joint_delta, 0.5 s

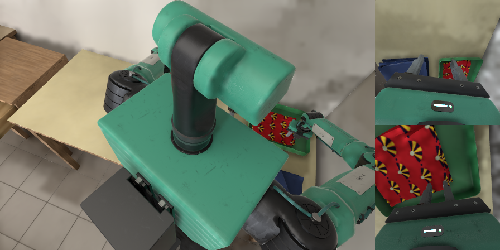R joints 73 25 -110 63 -97 49 -148, 716 -191 60, 17 7 -98, 22 -98 -3, 28. L joints 61 31 -77 113 61 -97 -2, 504 90 230, 9 2 -100, 98 20 9, 70. Torso joints 810. Base. Camera -104 -116 1006, 43 34 -84, 67 -75 4

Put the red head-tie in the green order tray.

R490461498463532557483500 B500500500
